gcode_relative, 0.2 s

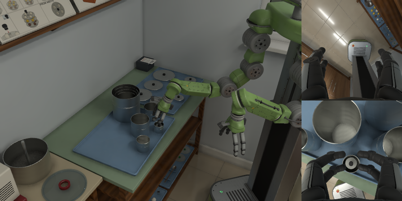R 603 -275 95, 39 -13 -91, -32 -95 -1, 25, tips 19 -20 131, 18 20 131, -18 23 131, -18 -23 132. L 356 158 228, 0 0 -100, 0 -100 0, 126, tips 18 74 147, 18 -74 147, -18 -74 147, -18 74 147. Base. Camera 1014 1064 1177, -23 -80 -56, -96 27 1

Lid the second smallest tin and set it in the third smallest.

T1 G91 G1 X-3.6 Y-18.7 Z11.0 A0.0 B-0.2 C-3.3 S24.7
T2 G91 G1 X-0.1 Y0.3 Z0.0
